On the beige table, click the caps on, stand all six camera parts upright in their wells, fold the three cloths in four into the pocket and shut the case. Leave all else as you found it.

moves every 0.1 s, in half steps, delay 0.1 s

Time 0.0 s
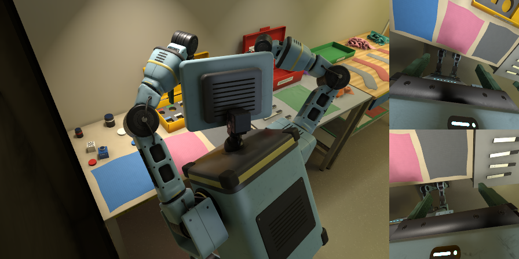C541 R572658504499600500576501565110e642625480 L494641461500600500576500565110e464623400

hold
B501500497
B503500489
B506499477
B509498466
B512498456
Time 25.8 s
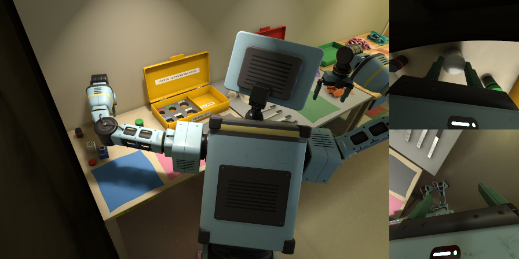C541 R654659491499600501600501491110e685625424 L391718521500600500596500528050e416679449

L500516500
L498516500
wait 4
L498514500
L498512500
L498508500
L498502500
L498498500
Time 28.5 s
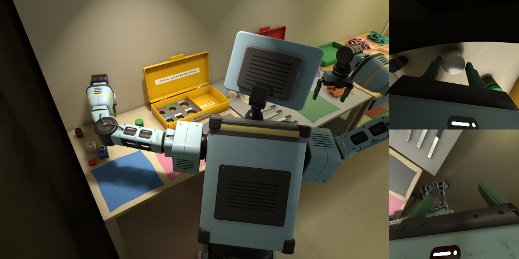C541 R654659491499600501600501491110e685625424 L391718521500600500596500528057e416679450

L500500500
hold
hold
hold
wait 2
L500496500500500500504
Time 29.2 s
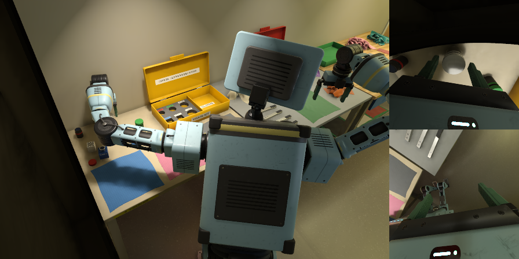C541 R654659491499600501600501491110e685625424 L391718521500600500596500528070e416679450

L500484500
L500472500
L500470500
L500478500
L500488500
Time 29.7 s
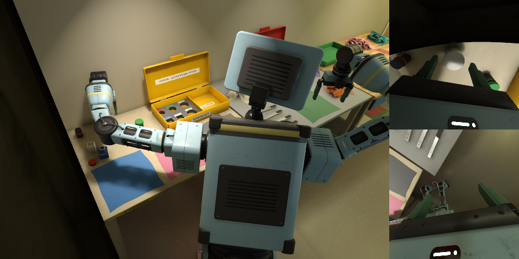C541 R654659491499600501600501491110e685625424 L391713521500600500596500528074e416679451

hold
hold
hold
L507500495500496500497
L516500487500492500493
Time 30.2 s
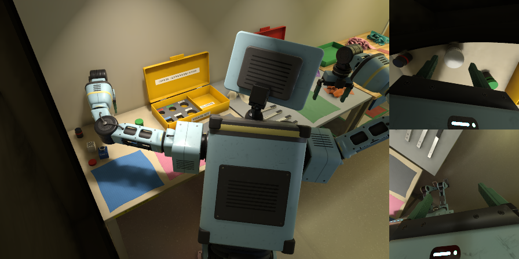C541 R654659491500600501600501491110e685625424 L391712521500600500596500529072e416679450

L528502475500486500500
L539502463500482500497
L550502456500476498500
L559504448500472498497
L562504445500470500500
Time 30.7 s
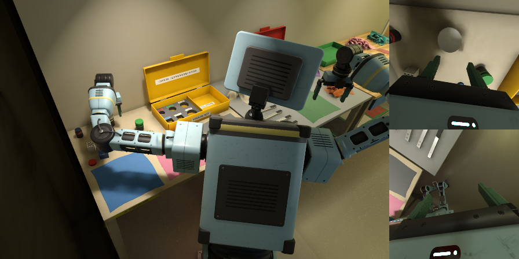C541 R654659491499600501600501491110e685625424 L403713510500600500588500547061e415681437

L564504443500470498497
L562504444500470498500
L562502445500470498500e507494444
L564502445500470498500e509482444
L562504445500470498500e511478444
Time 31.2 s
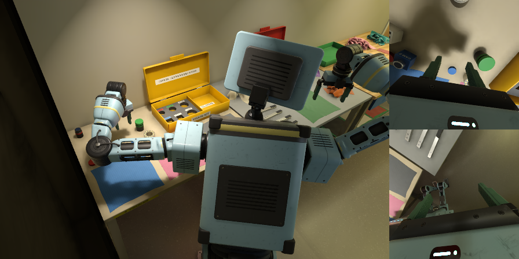C541 R654658491500600501600501491110e685625424 L420713495499600500572500570058e416681421

L553508453500474498500e512476449
L543512463500480498503e513472455
L528516475500486498500e511476468
L518516485500492498495e507486481
L507512493500496500500
